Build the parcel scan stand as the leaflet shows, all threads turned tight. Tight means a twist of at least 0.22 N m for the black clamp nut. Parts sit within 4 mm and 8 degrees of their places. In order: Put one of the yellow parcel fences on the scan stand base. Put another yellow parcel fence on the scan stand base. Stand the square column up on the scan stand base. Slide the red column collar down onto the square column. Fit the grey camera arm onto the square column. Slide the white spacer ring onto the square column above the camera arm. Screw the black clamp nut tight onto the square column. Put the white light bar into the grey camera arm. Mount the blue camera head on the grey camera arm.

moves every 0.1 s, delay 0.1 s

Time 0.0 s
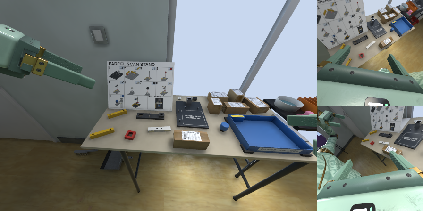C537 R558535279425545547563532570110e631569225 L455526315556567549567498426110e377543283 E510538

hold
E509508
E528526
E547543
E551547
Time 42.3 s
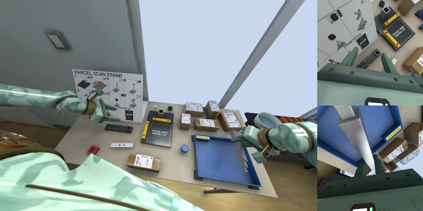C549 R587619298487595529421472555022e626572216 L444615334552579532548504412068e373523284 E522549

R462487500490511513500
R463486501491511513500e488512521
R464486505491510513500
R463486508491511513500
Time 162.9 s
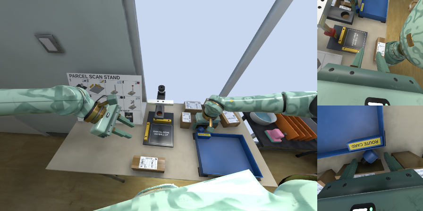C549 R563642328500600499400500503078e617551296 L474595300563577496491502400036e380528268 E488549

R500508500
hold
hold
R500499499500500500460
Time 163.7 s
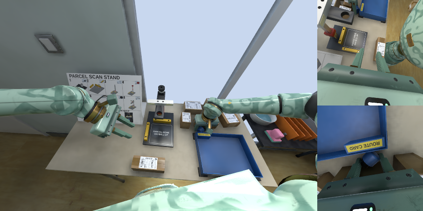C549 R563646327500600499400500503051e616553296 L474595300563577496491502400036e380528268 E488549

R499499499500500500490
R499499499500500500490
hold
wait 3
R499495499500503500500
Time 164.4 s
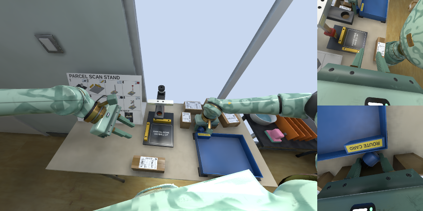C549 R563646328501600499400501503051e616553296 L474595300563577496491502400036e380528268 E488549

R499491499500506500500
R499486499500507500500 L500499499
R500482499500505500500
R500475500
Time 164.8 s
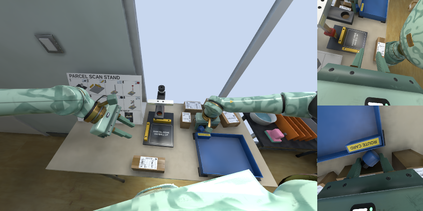C549 R563642327501600500401501510051e617552296 L474595300563577496491502400036e380528268 E488549

R499471499
R489473495499499500500
R477480490499497500500
R464490485500495500500e484499518
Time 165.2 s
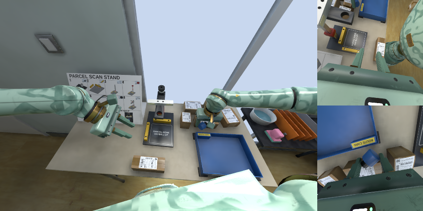C549 R560631326500600499401501510051e618547295 L474595300563577496491502400036e380528268 E488549

R456498481500494500500e477503524
R455504480500494500500
R459509482500494501500
R472519488500496501500
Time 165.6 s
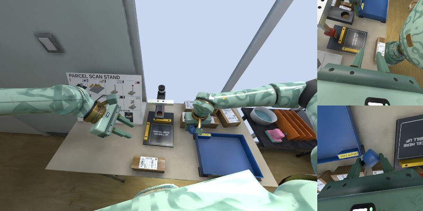C549 R543631319501600499400501502051e610548303 L474595299563577496491502400036e380527268 E488549

R487528494
R496528498
R500522500
R501511500
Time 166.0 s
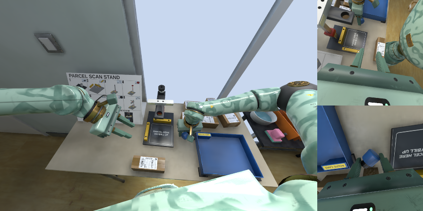C549 R538640316500600499400500500051e602555307 L474595299563577496491502400036e380527268 E488549

hold
hold
R500503500
R500506500
R500507499
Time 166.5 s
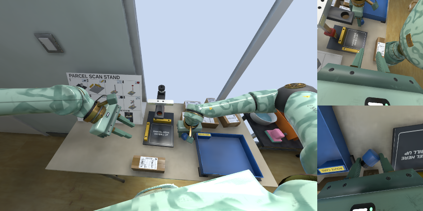C549 R538643316500600499400500500051e602557307 L474595300563577496491502400036e380527268 E488549

R500506499
R500504499
hold
hold
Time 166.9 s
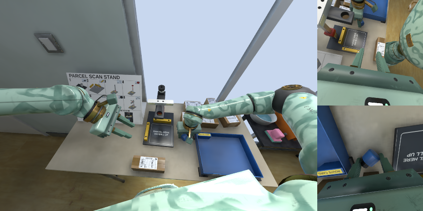C549 R538646316500600499400500500051e601558307 L474595300563577496491502400036e380527268 E488549

R500501500
R500500500500500500517
hold
hold
hold
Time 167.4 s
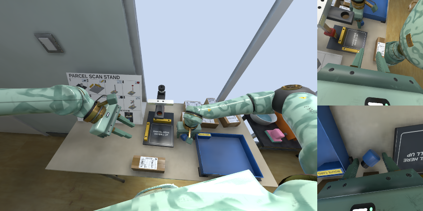C549 R538646316500600499400500500068e601558307 L474595299563577496491502400036e380527268 E488549

hold
hold
R500499499502503499500
R499499499504507498500
R499499499507511497500
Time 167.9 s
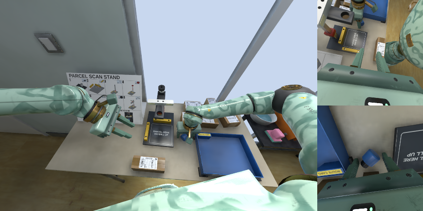C549 R538646316501600500400501501068e601558307 L474595299563577496491502400036e380527268 E488549

R499498500509514496500
R499498500510516495500
R498498500510516495500
R499498499510516495500
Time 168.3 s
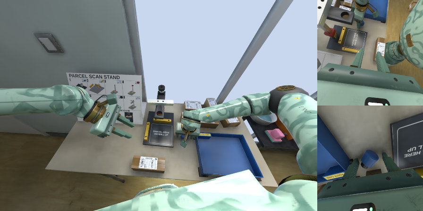C549 R538645316506599509402505517068e598560308 L474595300563577496491502400036e380527268 E488549

R499498499510516495500e482502509
R499499499509516495500e477497512
R499499500510516495500e472491515
R500498500510516495500e469490515
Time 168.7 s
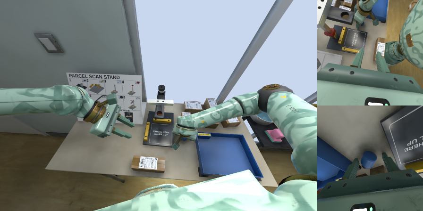C549 R537645316519596521410508544068e591560312 L474595300563577496491502400036e380527268 E488549

R500498499510516495500e467491514
R500499498510516495500e468494511
R500499498510516495500
R499499498509516495500
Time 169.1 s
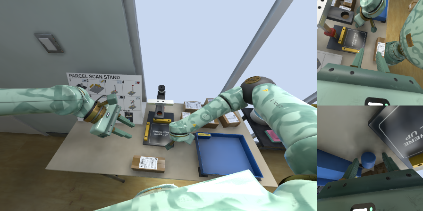C549 R537645316530591528422506562068e578557318 L474595300563577496491502400036e380527268 E488549

R499499498508515496500e475502504
R500500498507511496500
R500499499505507497500e484498503
R500499499502504499500
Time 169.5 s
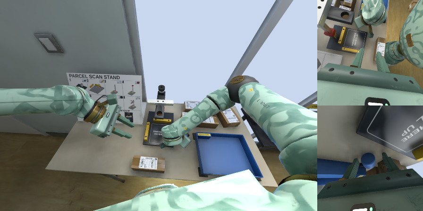C549 R537645315544584532439502579068e569558319 L474595300563577496491502400036e380527268 E488549

hold
hold
hold
hold
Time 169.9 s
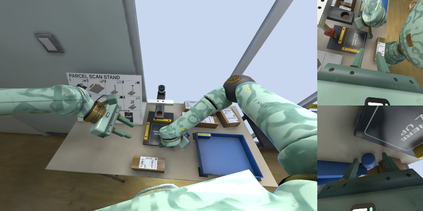C549 R537644315545583532441501581068e567557320 L474595300563577496491502400036e380527268 E488549

R503500499500501500500
R505500499500502500460
R504500499500502500460
R501500499500501500460
R500499499500500500490
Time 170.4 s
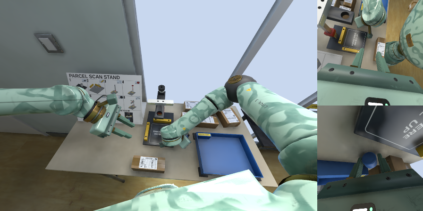C549 R538644315546583531443501582037e568557319 L474595300563577496491502400036e380527268 E488549

R500499500500499500490
R500500500500500500490
R500500500
hold
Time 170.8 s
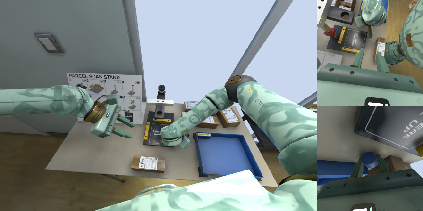C549 R538644315546583531443501582036e568557319 L474595300563577496491502400036e380527268 E488549

hold
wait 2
R500488499
R499475499500500501500
R497461500499501504500
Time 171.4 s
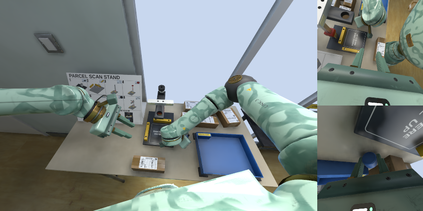C549 R538643315546583531443501582036e568556320 L474595300563577496491502400036e380527268 E488549

R494454501498503508500
R489459501496505513500
R486467501495506516500
R485474501495507517500
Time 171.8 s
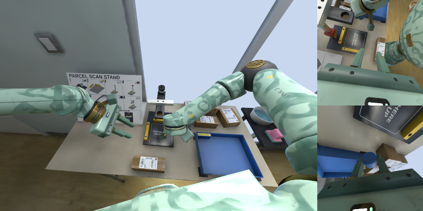C549 R535626315537589527446497584036e576545320 L474595300564577496491502400036e380527268 E488549

R484476502496507517500
R485477502495506518500
R485477501495506518500
R484476501495506518500
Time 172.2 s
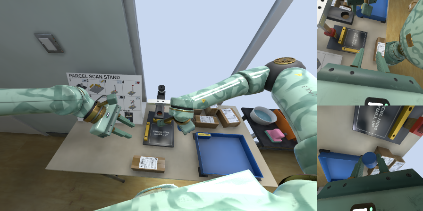C549 R529616316516597518456491589036e588543317 L474595300564577496491502400036e380527268 E488549

R484476502496506517500
R484476502496506518500
R484475502495507518500
R485475502495507518500
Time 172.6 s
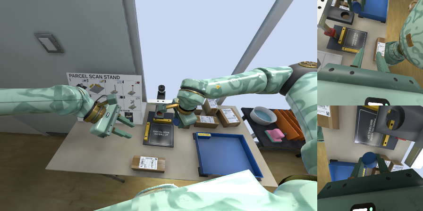C549 R522606317492599512467487593036e598543312 L474595300564577496491502400036e380527268 E488549

R485475503495506518500
R484475503495506518500
R484474503496506518500
R485474502496506518500
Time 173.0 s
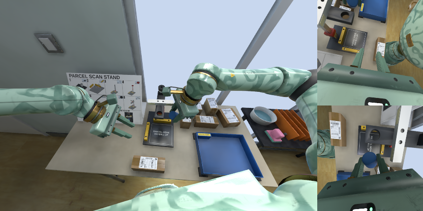C549 R516595318468595506480487597036e605545307 L474595300563577496491502400036e380527268 E488549

R485474502496506518500
R484473502495506518500
R484473503495506518500
R485472504495506518500
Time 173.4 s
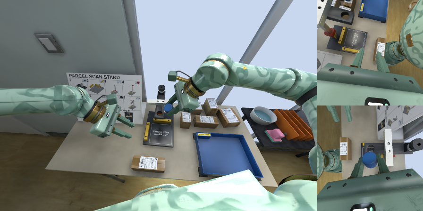C549 R509585319446584505492489599036e609548304 L474595300563577496491502400036e380527268 E488549

R486473504495507518500
R486476503495507518500
R486482503496506518500
R488503502497505515500
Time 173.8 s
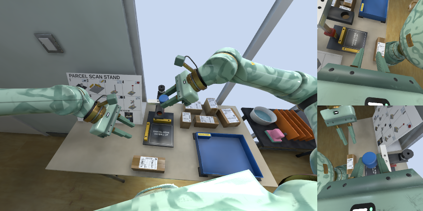C549 R503574321427568505503496600036e612551301 L474595300563577496491502400036e380527268 E488549

R491523502497504511500
R495529501498502506500
R499523500
R500513499
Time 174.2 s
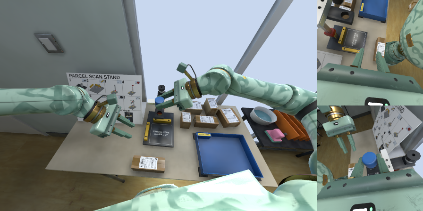C549 R499578322417556507509501600036e613558297 L474595300563577496491502400036e380527268 E488549

R500505499501500500500
hold
hold
hold
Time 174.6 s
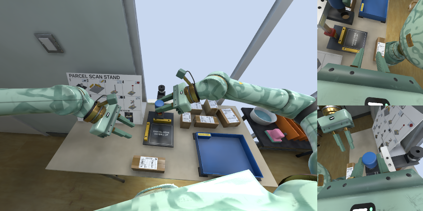C549 R499583322417555507509501600036e613560296 L474595300563577496491502400036e380527268 E488549

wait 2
R501500497
R501501495501500500500
R500507496
R500512498
R500514500
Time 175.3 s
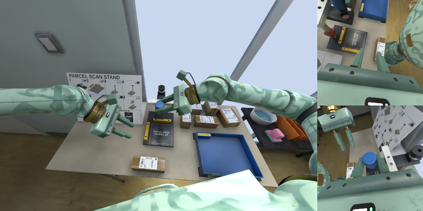C549 R499584321417555508509500600036e614560296 L474595300563577496491502400036e380527268 E488549

R500513500
R500507499
hold
hold
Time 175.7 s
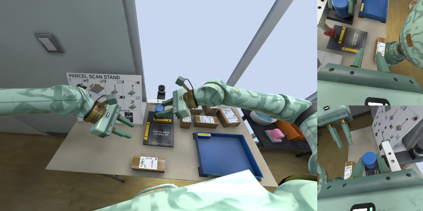C549 R499589321417555508509500600036e613563295 L474595300563577496491502400036e380527268 E488549

hold
R500502500
R500505500
R500506500
R500505500
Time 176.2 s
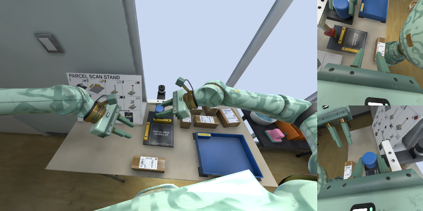C549 R499590321417555508509500600036e613563295 L474595300563577496491502400036e380527268 E488549

R500503500
hold
hold
R501500500
R501500500500500499521
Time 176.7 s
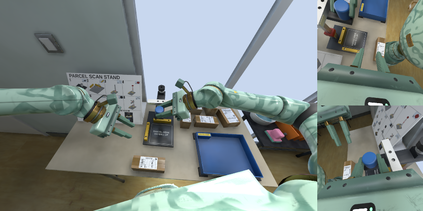C549 R499591321417555508509499600036e613563294 L474595300563577496491502400036e380527268 E488549

hold
R500500500
hold
hold
hold
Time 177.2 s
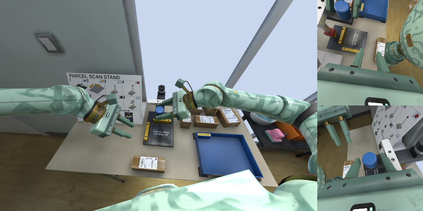C549 R499591321417555508509499600057e613563295 L474595300563577496491502400036e380527268 E488549

R504494499
R507489498
R509485498
R510485498
R511486498
